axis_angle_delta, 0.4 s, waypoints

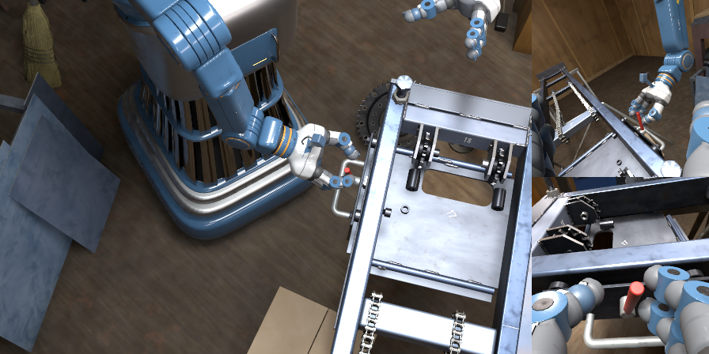R 522 37 817, 63 68 -37, 67 -72 -17, 31, tips 0 -25 117, 16 28 120, -17 27 119. L 459 270 1028, 26 -96 -8, -92 -22 -32, 115, tips 0 72 116, 15 -71 117, -15 -71 117. Camera 1036 -432 2314, -35 20 -92, 51 86 -1

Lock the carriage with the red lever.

right position: -3.4 -3.8 3.0; rotation: 0.46 0.88 0.06 0.4; gripper: 9.9; thumb: 0.0 -3.6 -0.2; index: 0.0 3.2 -0.3; middle: 0.2 3.4 -0.2
left position: 0.0 0.0 0.0
